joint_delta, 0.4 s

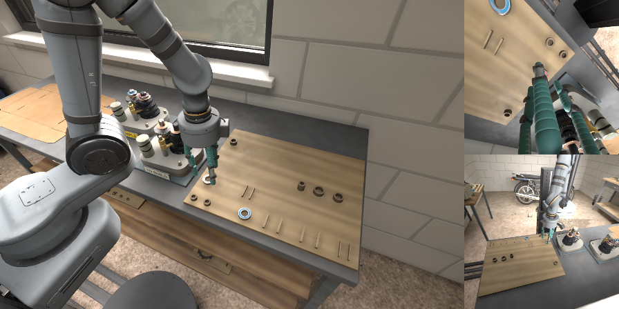R joints 16 21 8 144 -8 33 52, 383 -170 54, -1 1 -100, -99 13 1, 59. Torso joints 722. Base. Camera 26 -444 557, 63 33 -70, 43 -90 -4

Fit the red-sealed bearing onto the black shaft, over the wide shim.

R494505522509509464511488 B500500500
